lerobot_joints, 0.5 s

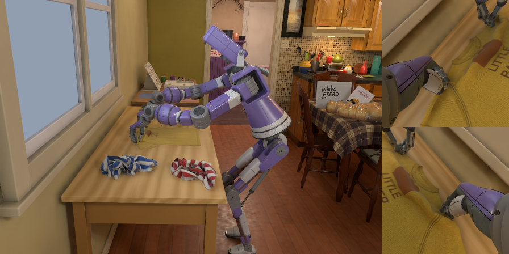R joints 89 28 -61 67 55 -54 8, 675 -127 815, 1 0 -100, 90 43 1, 0, tips 13 57 119, 22 49 125, 3 50 125, -12 47 122. L joints 87 28 -58 67 54 -55 7, 674 130 815, 1 -1 -100, -91 42 -1, 0, tips 17 -45 122, 21 -59 125, 4 -52 123, -12 -52 122. Torso joints 391. Base. Camera 408 1865 1450, -2 -95 -30, -100 1 2
{"right_j1.pos": 88.5, "right_j2.pos": 27.9, "right_j3.pos": -60.7, "right_j4.pos": 66.8, "right_j5.pos": 55.4, "right_j6.pos": -53.9, "right_j7.pos": 7.9, "right_grip.pos": 0, "right_thumb_x.pos": 13.3, "right_thumb_y.pos": 57.4, "right_thumb_z.pos": 119.0, "right_index_x.pos": 21.9, "right_index_y.pos": 49.2, "right_index_z.pos": 125.0, "right_middle_x.pos": 2.7, "right_middle_y.pos": 49.9, "right_middle_z.pos": 125.1, "right_ring_x.pos": -12.4, "right_ring_y.pos": 46.9, "right_ring_z.pos": 121.8, "left_j1.pos": 87.1, "left_j2.pos": 27.5, "left_j3.pos": -57.7, "left_j4.pos": 67.1, "left_j5.pos": 53.8, "left_j6.pos": -55.1, "left_j7.pos": 7.1, "left_grip.pos": 0, "left_thumb_x.pos": 17.0, "left_thumb_y.pos": -45.4, "left_thumb_z.pos": 121.6, "left_index_x.pos": 21.1, "left_index_y.pos": -58.6, "left_index_z.pos": 125.3, "left_middle_x.pos": 4.1, "left_middle_y.pos": -52.4, "left_middle_z.pos": 122.8, "left_ring_x.pos": -12.3, "left_ring_y.pos": -51.9, "left_ring_z.pos": 121.7, "t1.pos": 391.5, "forward.pos": 0.0, "left.pos": 0.0, "turn_left.pos": 0.0}

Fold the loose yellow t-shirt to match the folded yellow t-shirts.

{"right_j1.pos": 89.6, "right_j2.pos": 28.9, "right_j3.pos": -60.2, "right_j4.pos": 69.3, "right_j5.pos": 55.3, "right_j6.pos": -56.7, "right_j7.pos": 9.5, "right_grip.pos": 0, "right_thumb_x.pos": 20.7, "right_thumb_y.pos": 85.4, "right_thumb_z.pos": 98.8, "right_index_x.pos": 18.0, "right_index_y.pos": 24.0, "right_index_z.pos": 111.0, "right_middle_x.pos": 5.2, "right_middle_y.pos": 37.2, "right_middle_z.pos": 117.7, "right_ring_x.pos": -12.4, "right_ring_y.pos": 46.8, "right_ring_z.pos": 121.8, "left_j1.pos": 88.3, "left_j2.pos": 28.2, "left_j3.pos": -57.2, "left_j4.pos": 68.9, "left_j5.pos": 54.0, "left_j6.pos": -57.8, "left_j7.pos": 7.9, "left_grip.pos": 0, "left_thumb_x.pos": 21.1, "left_thumb_y.pos": -79.2, "left_thumb_z.pos": 100.3, "left_index_x.pos": 19.4, "left_index_y.pos": -31.5, "left_index_z.pos": 112.1, "left_middle_x.pos": 4.7, "left_middle_y.pos": -44.6, "left_middle_z.pos": 118.7, "left_ring_x.pos": -12.3, "left_ring_y.pos": -51.8, "left_ring_z.pos": 121.7, "t1.pos": 391.4, "forward.pos": -0.1, "left.pos": 0.0, "turn_left.pos": 0.0}
